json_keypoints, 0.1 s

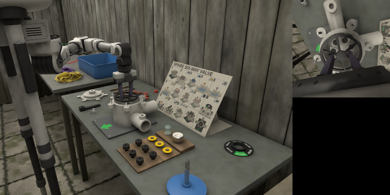R 552 -128 916, 0 0 -100, 99 -15 0, 44. Base. Camera -52 -1006 1310, 60 71 -37, 76 -65 -3
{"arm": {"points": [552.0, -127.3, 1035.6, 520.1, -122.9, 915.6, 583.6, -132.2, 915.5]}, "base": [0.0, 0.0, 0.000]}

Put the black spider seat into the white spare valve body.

{"arm": {"points": [556.2, -129.8, 1027.5, 527.8, -125.2, 907.7, 583.2, -133.3, 907.3]}}
